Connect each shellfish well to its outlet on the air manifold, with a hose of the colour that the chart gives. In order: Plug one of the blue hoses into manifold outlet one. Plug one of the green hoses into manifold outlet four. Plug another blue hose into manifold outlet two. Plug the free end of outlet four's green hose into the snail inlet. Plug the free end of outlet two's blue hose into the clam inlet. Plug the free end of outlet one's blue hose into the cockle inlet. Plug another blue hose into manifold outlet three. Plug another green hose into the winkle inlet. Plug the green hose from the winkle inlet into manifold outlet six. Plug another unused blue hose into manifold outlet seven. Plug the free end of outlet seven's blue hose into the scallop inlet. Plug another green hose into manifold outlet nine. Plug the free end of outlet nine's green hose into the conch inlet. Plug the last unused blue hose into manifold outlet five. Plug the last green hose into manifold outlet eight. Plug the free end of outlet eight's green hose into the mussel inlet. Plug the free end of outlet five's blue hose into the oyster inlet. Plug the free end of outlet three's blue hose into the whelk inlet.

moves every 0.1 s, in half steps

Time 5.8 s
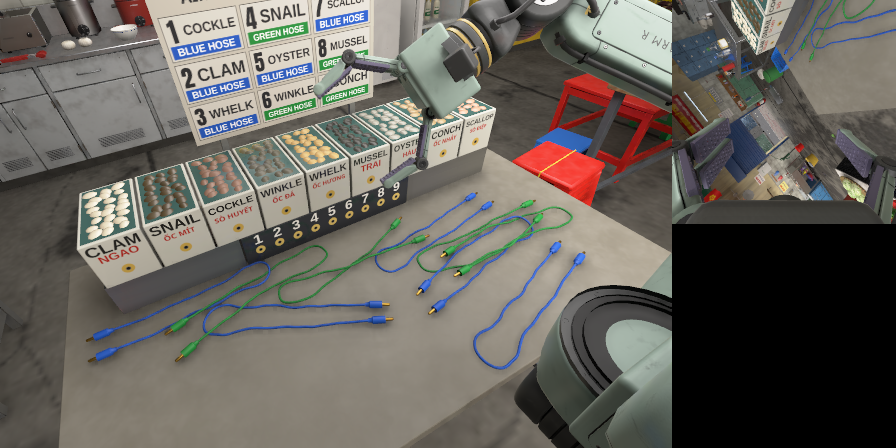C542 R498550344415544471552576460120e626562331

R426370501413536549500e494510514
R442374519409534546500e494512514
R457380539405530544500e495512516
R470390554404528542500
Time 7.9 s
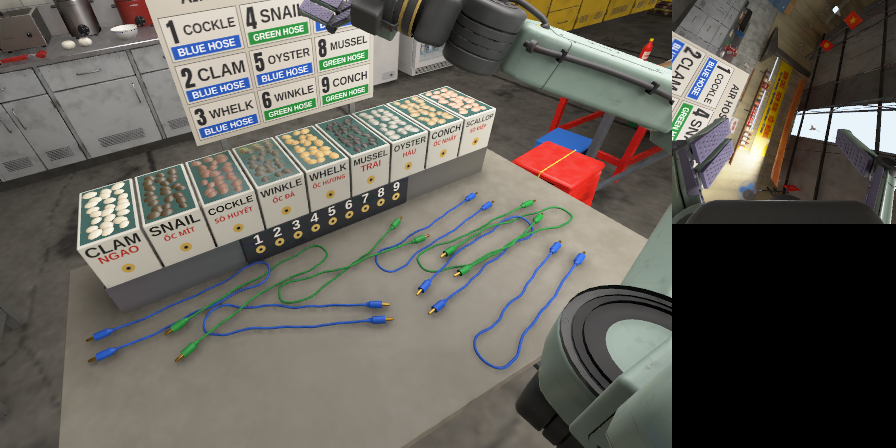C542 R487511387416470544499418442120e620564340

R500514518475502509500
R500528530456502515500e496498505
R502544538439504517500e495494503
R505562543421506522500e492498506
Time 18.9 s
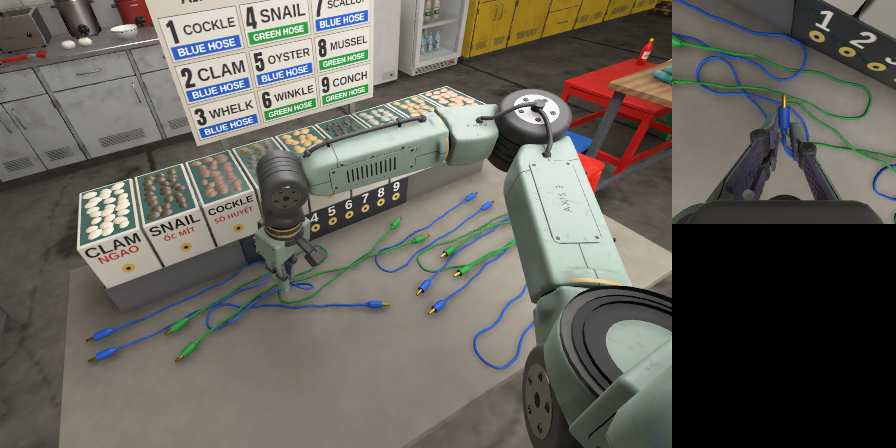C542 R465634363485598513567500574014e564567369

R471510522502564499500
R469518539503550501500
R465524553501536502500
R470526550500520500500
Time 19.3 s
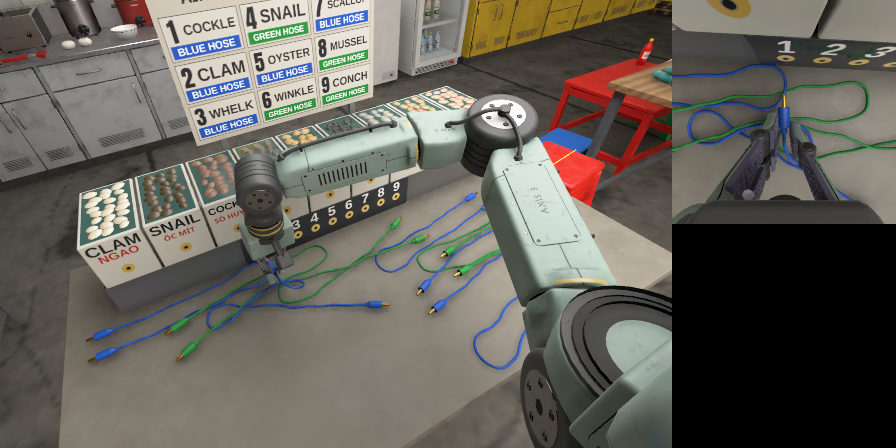C542 R458638372491598517587500548014e554569370

R478522539e477512503
R490512519e491502500
R497504506
hold
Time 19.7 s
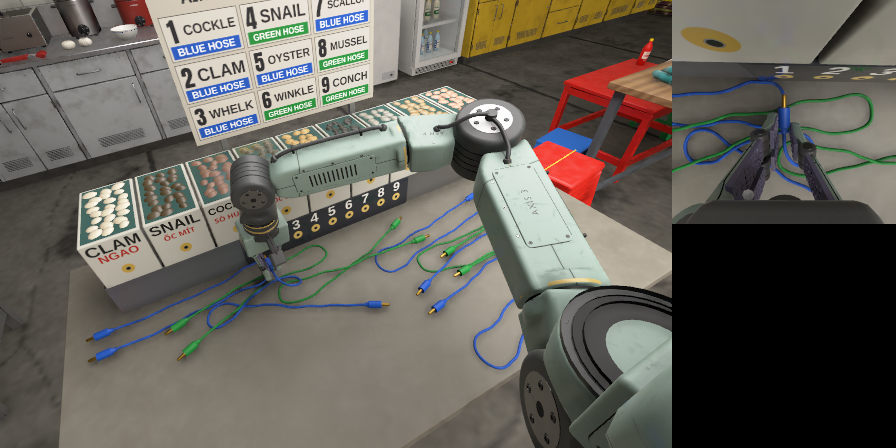C542 R456641376491598518588499547014e551570370

hold
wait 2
R493498513
R487496523499502503500
R486498525
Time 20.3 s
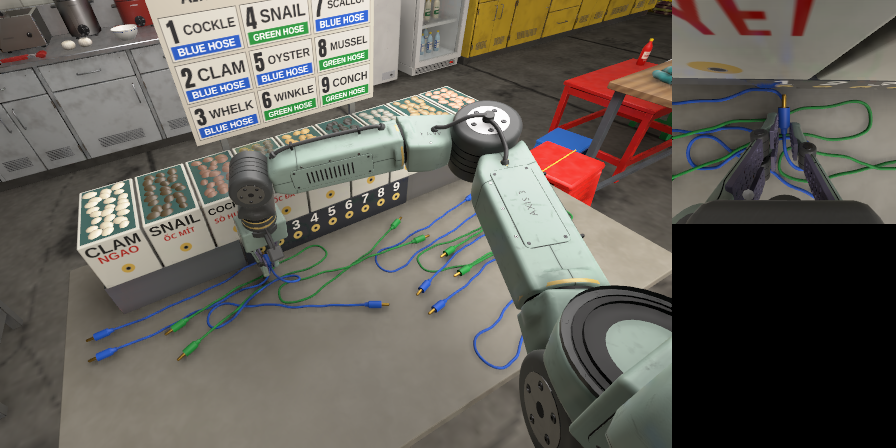C542 R454640379490598517588500547014e550571370

R487500523
R489500522
R490500519
R490500519
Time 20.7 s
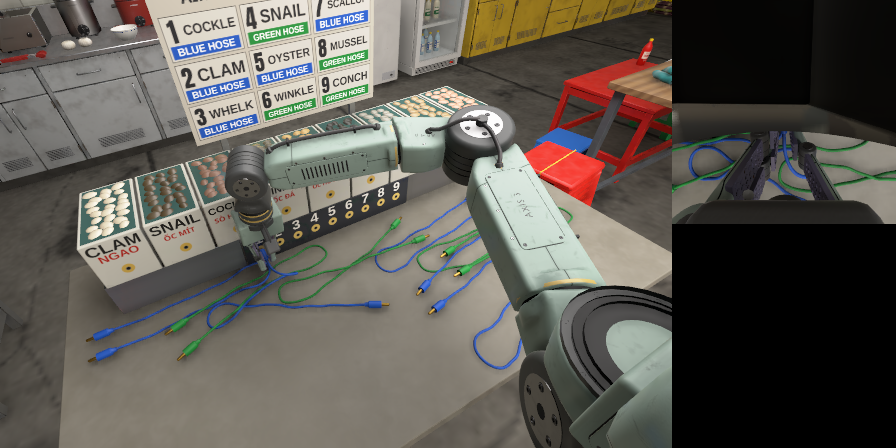C542 R452640383491598517588500547014e548572371

R490500519
R492500518
hold
hold
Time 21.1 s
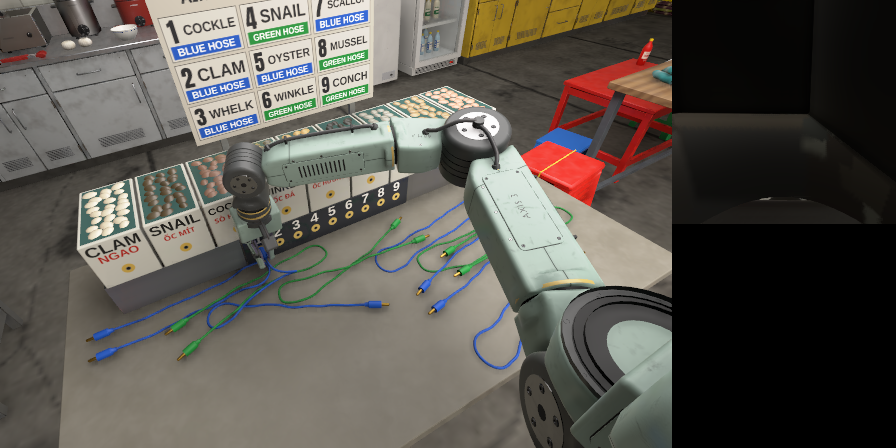C542 R451640384491598516588500547014e547573371

R499500503e501488497
R501500497e504490498
R503500496
hold
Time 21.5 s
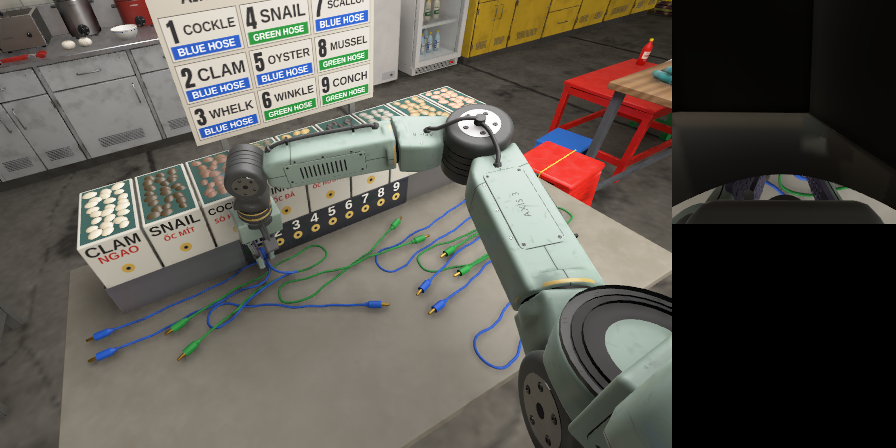C542 R451640384490598517588501547014e547572370

hold
R501500497499502498515
hold
R503500496500500500500
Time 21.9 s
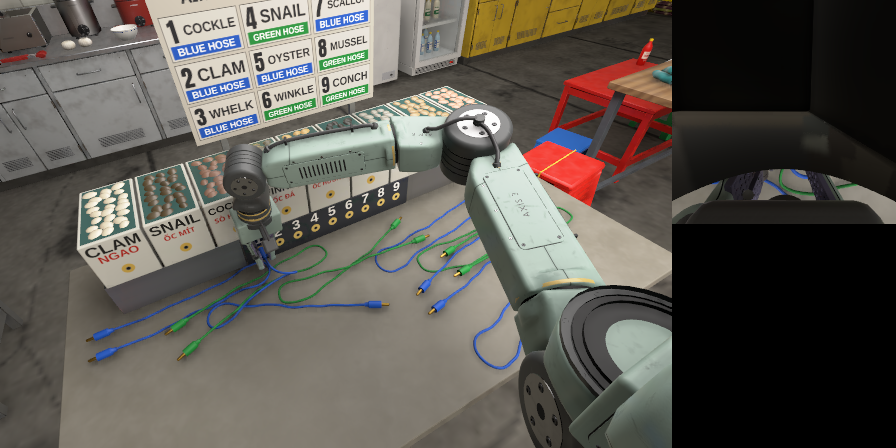C542 R451640383491598517589500546021e547572370

hold
R501500502
hold
R501498497
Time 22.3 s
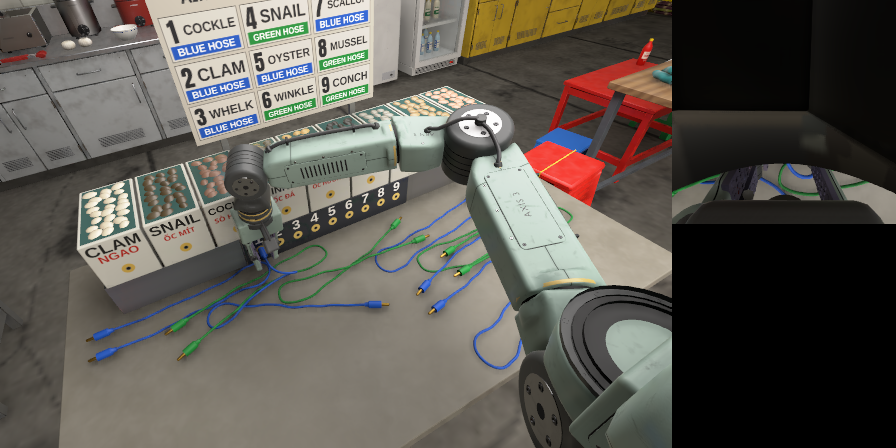C542 R452640383490598517589501546029e548572370

R506486486
R512470471500496500500
R507456449500476500500
R495454430500452500500e508478494
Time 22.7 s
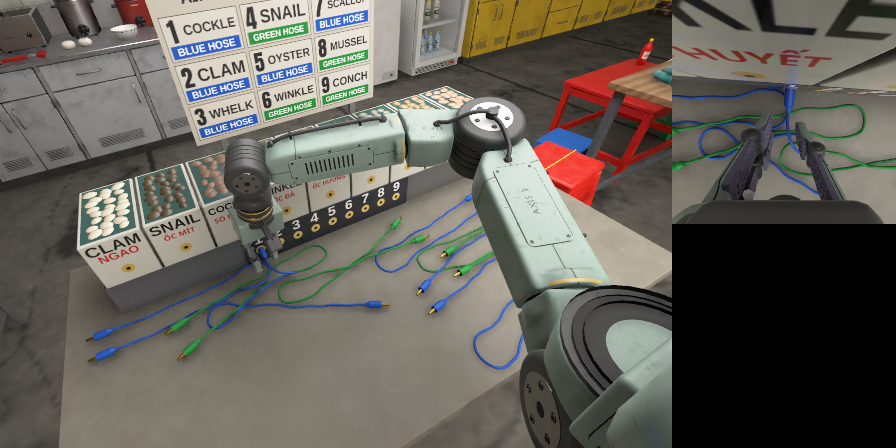C542 R453633376488598516583501556029e550569370

R473466424499426498500e492492498
R455484429499406498500e474514502
R444496433499398498500e459528504
R443500435499398498500e452534503
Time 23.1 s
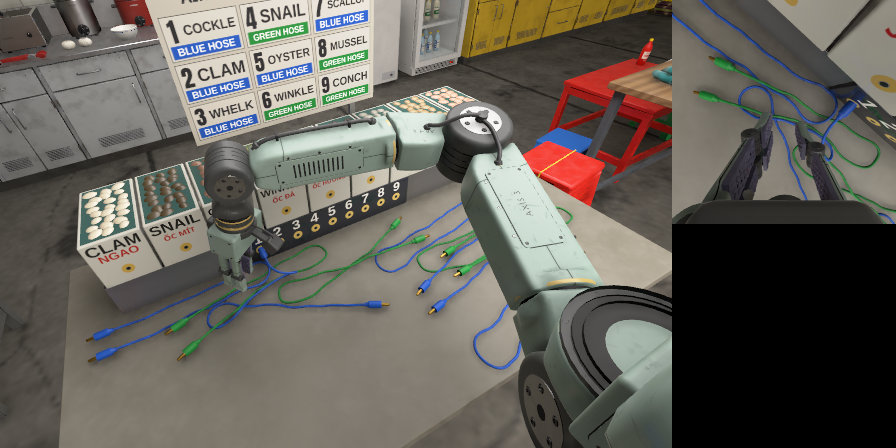C542 R444630361482598506530500595029e546571370

R444498437499398498500e445532500
R446500436499398498500e439532496
R445502439500400500500e434526490
R447502440500400500500e429526486
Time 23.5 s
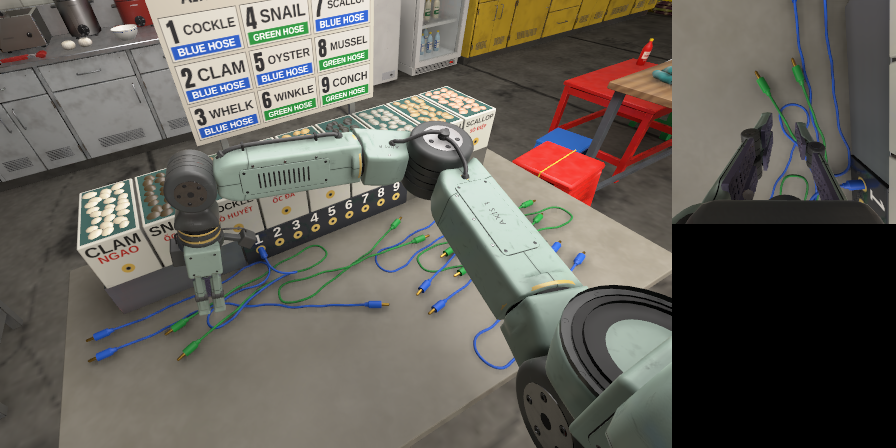C542 R432630347484598492458500591029e533577369

R454508447500412500500e432528484
R460516455500426500500e443522483
R473528471501450502500e462520488
R487532484503474501500
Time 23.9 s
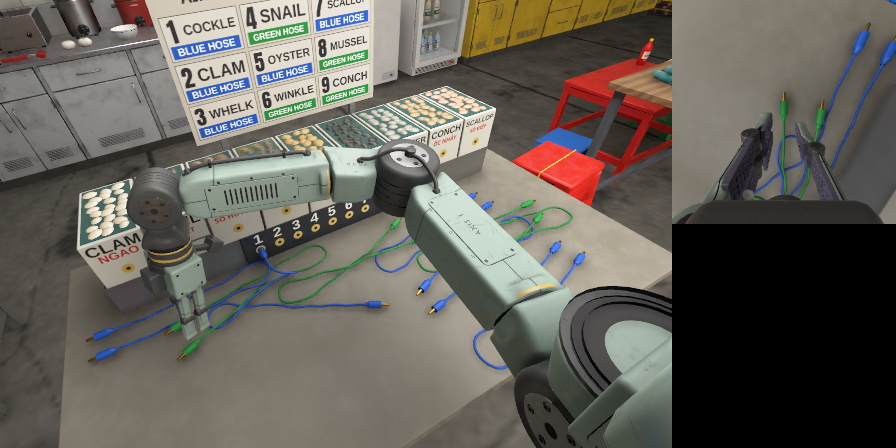C542 R425634339489598486422500562029e521582365

R497522495
R499508498
hold
hold
R500516500498502501500
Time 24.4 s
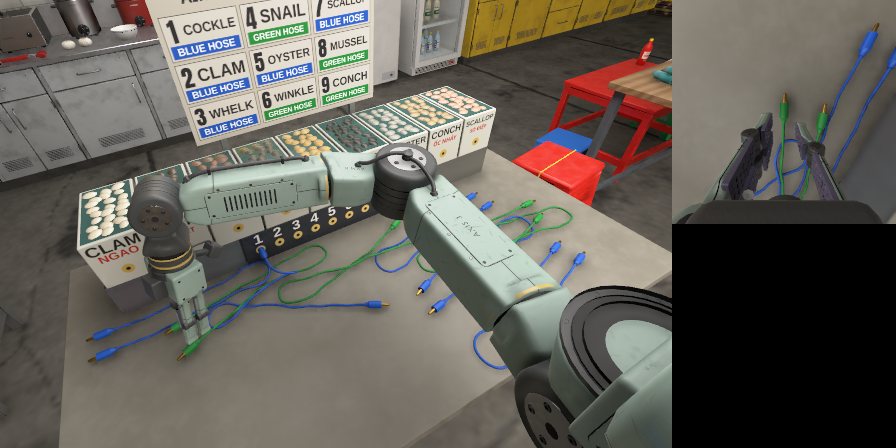C542 R425636339489598486421500561029e520583365

R499534498498504501500
R499542498500506500500
R499538498
R500534500
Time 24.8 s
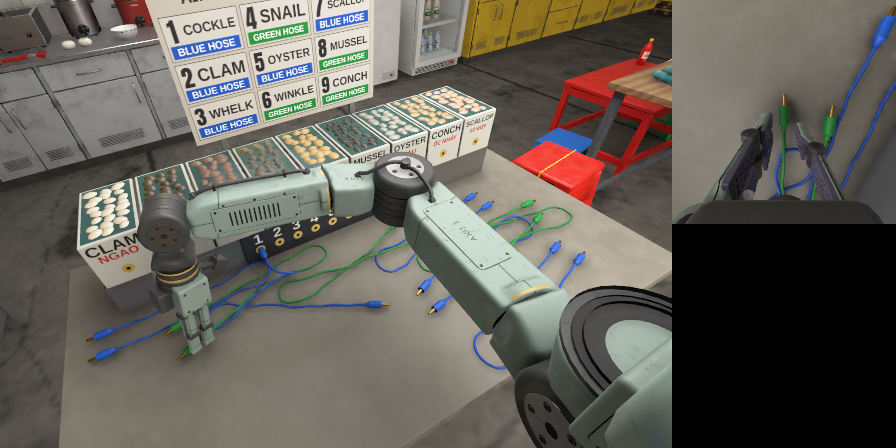C542 R425644338489598486423500563029e520587366

R500530500
R500518500
R500506500
R500504500500500500471
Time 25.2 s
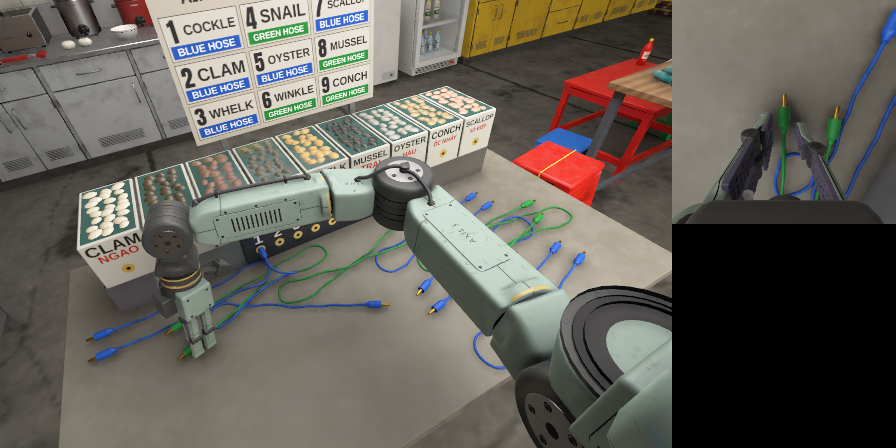C542 R425647338489598486423500563029e520590366

hold
hold
hold
hold
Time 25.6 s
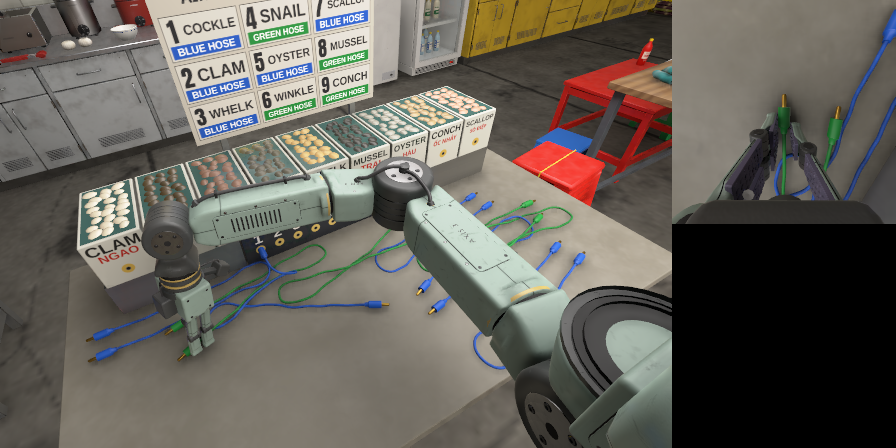C542 R425647338489598486423501563015e520590366

hold
hold
hold
R499496503
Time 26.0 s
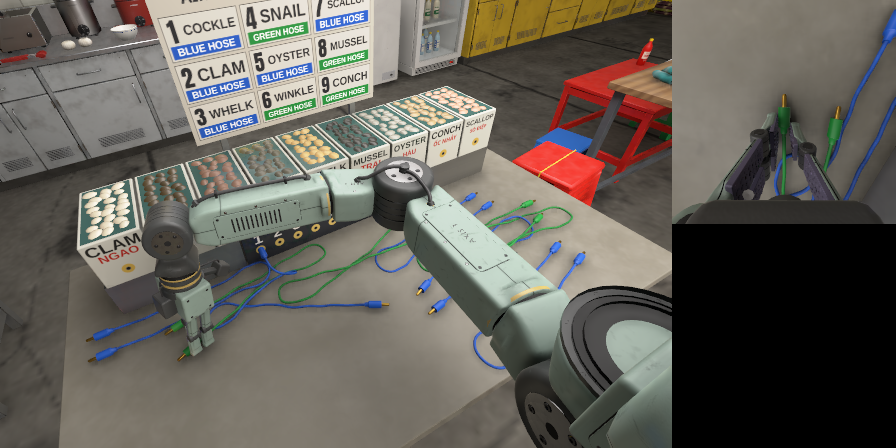C542 R425647338489598486423500563014e520590366

R499482503e502482499
R500464500
R500450500
R500450500
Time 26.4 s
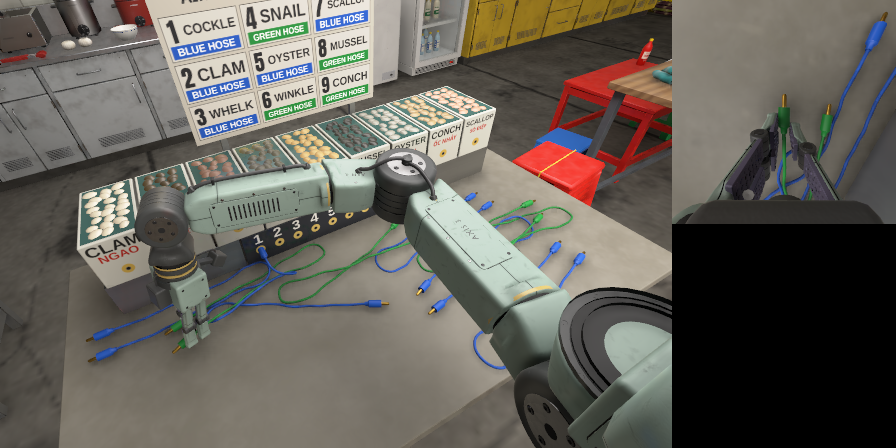C542 R425639339489598486423500563014e520586366

R500460500
R499476498
R500490500
R500498500
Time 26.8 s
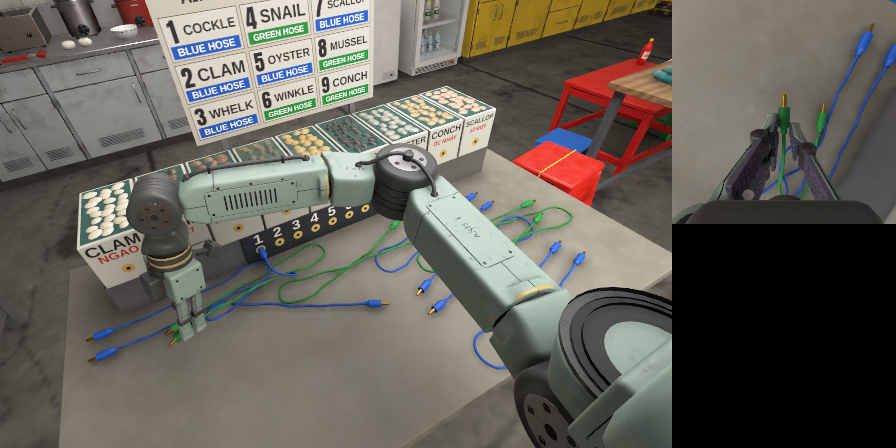C542 R425635339489598486423500563014e520583365

hold
hold
hold
R514492509500512500500
R533486519498528501500e540486515
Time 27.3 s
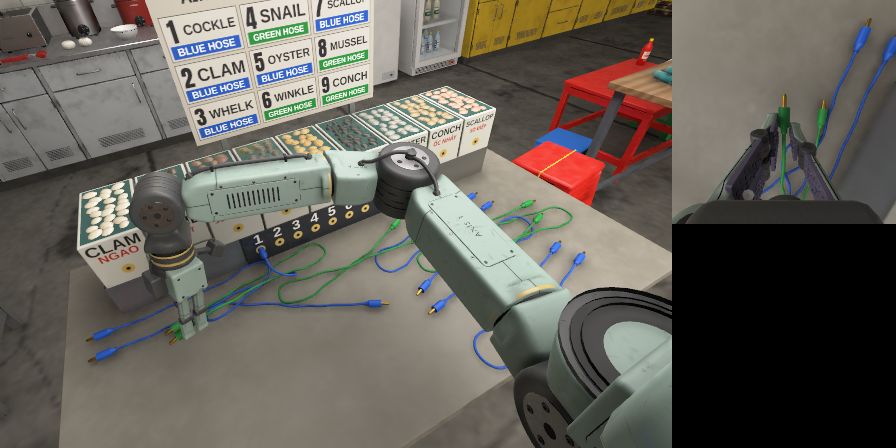C542 R427634340488598487427500568014e521583366

R557488535499548503500e574480524
R577496547498566501500e598482527
R595500558496578502500e620484525
R601500562497584504500e622484517
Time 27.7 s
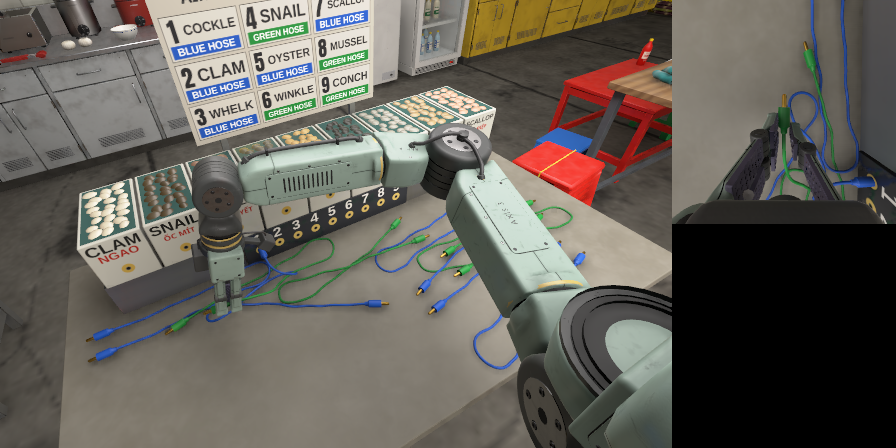C542 R444633350481598494468500595014e541579371

R604502563499586503500e621478506
R604504563498586501500e614476496
R605504564498588501500e610476489
R605504564501588502500e602476482
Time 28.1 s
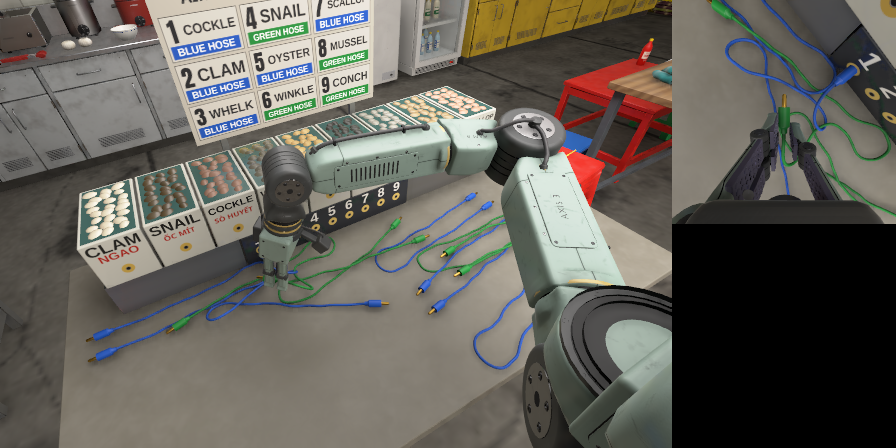C542 R465633364478597507530500595014e566575371

R601502562501586502500e592474476
R598504561501584502500e581476473
R587506562502574499500e565480477
R570512563502564499500e545488483
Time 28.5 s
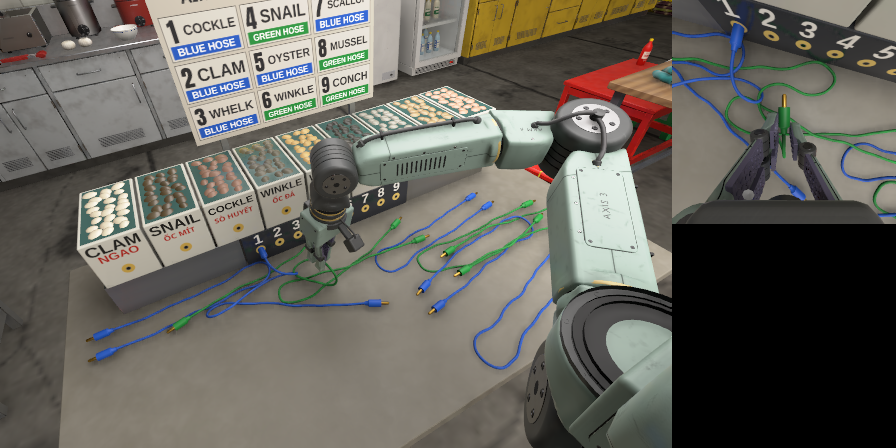C542 R485635377484597519577500564014e584570366

R539520565502548499500e518502495
R516526568502532499500e497510504
R496526556500516500500e482512509
R489522542
